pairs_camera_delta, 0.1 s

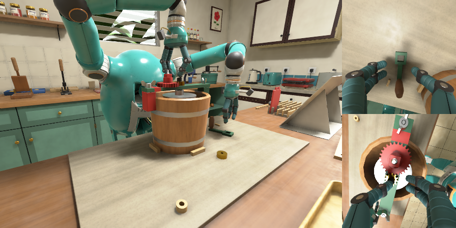R 16 -149 581, -1 96 26, -78 -17 60, 27, tips 0 -21 144, 12 22 146, -12 22 146. L 251 16 697, -1 96 27, -60 21 -77, 52, tips 0 35 146, 12 -34 147, -12 -34 146. Base. Camera 296, 0 -96 -28

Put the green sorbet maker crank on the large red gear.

R: position x=-1 y=+7 z=+1 rotation rx=+0.4 ry=-0.2 rz=+0.9 grip=+5 thumb thumb_x=+0 thumb_y=-5 thumb_z=+3 index index_x=+0 index_y=+0 index_z=+0 middle middle_x=+0 middle_y=+0 middle_z=+0 | L: position x=+1 y=+8 z=-1 grip=+1 thumb thumb_x=+0 thumb_y=+0 thumb_z=+0 index index_x=+0 index_y=+0 index_z=+0 middle middle_x=+0 middle_y=+0 middle_z=+0
